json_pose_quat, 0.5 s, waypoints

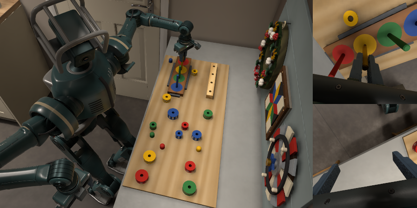R 291 -389 240, 0 0 -100, 0 100 0, 110. L 251 553 120, -1 0 -100, -39 -92 0, 11. Base. Camera 660 -532 1121, -30 56 -78, 88 48 0
{"right": {"position": [0.291, -0.389, 0.240], "rotation": [0.000, 0.000, -1.000, 0.000], "gripper": 0.110}, "left": {"position": [0.251, 0.553, 0.120], "rotation": [0.000, -0.980, 0.199, 0.005], "gripper": 0.011}, "base": [0.000, 0.000, 0.000]}

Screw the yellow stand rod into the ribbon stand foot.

{"left": {"position": [0.251, 0.553, 0.113], "gripper": 0.000}}
